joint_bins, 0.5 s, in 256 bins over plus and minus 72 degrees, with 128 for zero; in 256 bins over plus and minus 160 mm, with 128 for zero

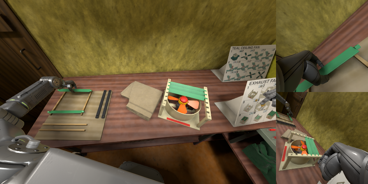R joints 94 88 -91 87 135 -62 -53, 479 -429 1083, 11 28 -95, 71 65 27, 0, tips 18 37 68, 15 40 104, 5 36 63, -8 34 56, -18 32 50. L joints 19 70 -25 65 74 -40 3, 498 616 863, 2 -2 -100, -95 -31 -2, 14, tips 12 -20 104, 13 -56 105, 5 -37 55, -9 -35 49, -18 -33 44. Torso joints 747. Base. Head 14 49. Camera 128 20 1414, 64 16 -75, 24 -97 0

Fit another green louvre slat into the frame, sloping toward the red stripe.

128 128 128 128 128 128 128 0 128 128 128 128 128 128 128 128 128 128 128 128 128 128 128 118 144 130 170 104 126 174 0 128 128 128 128 128 128 128 128 128 128 128 128 128 128 128 128 128 128 128 128 128
